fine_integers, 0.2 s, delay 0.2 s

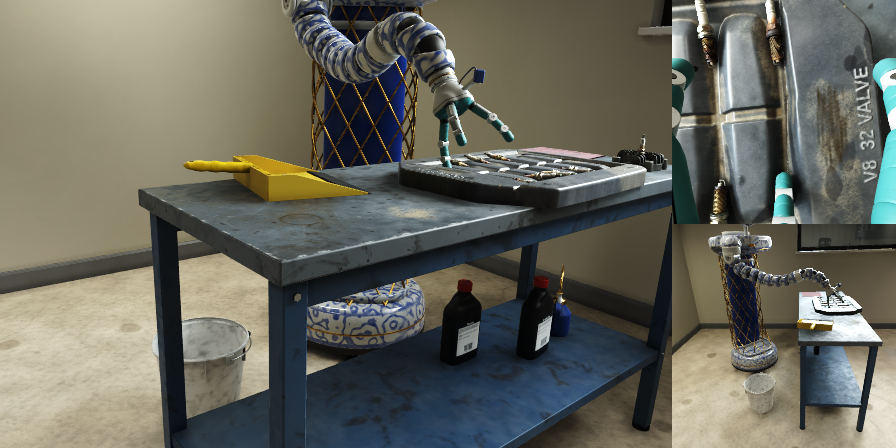R 954 312 884, 44 40 -80, 29 -91 -30, 142, tips 0 -82 147, 71 41 147, -71 41 147. Camera 2146 178 1031, -96 -12 -26, -13 99 3
95406,31173,88394,-26567,-2873,-7099,14210,0,-8185,14667,7073,4077,14674,-7065,4085,14675

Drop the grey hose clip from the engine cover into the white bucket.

93599,29240,87091,-28244,-3051,-4995,14210,0,-8181,14668,7071,4075,14675,-7071,4075,14675
